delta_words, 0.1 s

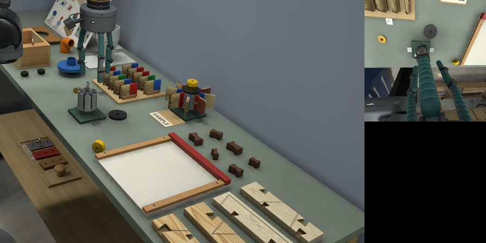R -192 538 1253, 1 100 0, 99 -1 -14, 71. Base. Camera 685, 6 47 88, 99 -12 0

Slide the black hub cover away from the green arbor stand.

R right 49 down 11 away 10 cw 9 open 5 B500500500
